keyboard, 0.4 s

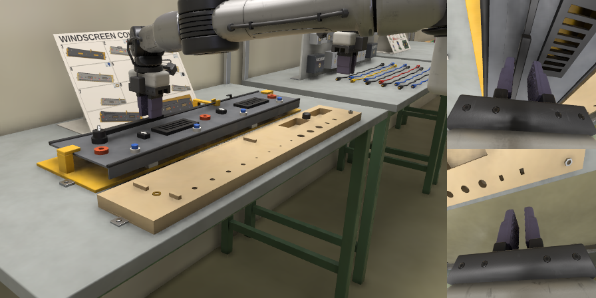R 352 190 1199, 0 100 0, 69 0 73, 13. L -181 278 1029, 0 100 0, 80 0 -60, 23. Base. Camera 344, 1 34 94, 100 -2 0

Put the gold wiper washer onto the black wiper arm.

L> d16 r10 s82 q21 z7
